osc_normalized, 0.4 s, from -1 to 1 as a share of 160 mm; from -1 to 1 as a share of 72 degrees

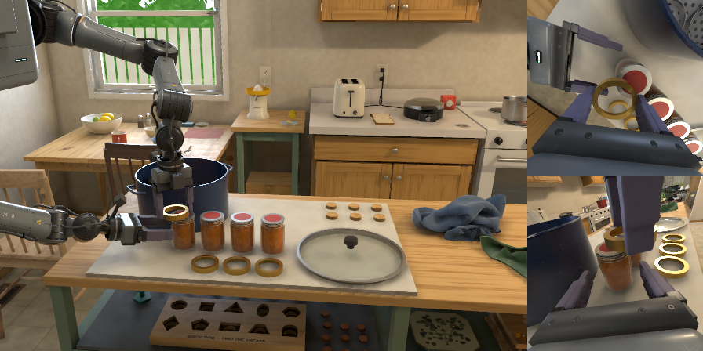R 441 87 81, 77 61 -20, 62 -78 0, 84. L 479 78 142, 0 0 -100, 70 71 0, 72. Base. Camera 985 -994 665, -22 91 -34, 97 23 0

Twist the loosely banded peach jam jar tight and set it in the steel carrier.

[0.004, 0.004, -0.004, 0.000, 0.000, 0.000, -0.78, -0.038, 0.146, 0.002, 0.001, -0.003, 0.597, -0.33, 0.000, 0.000, 0.000]
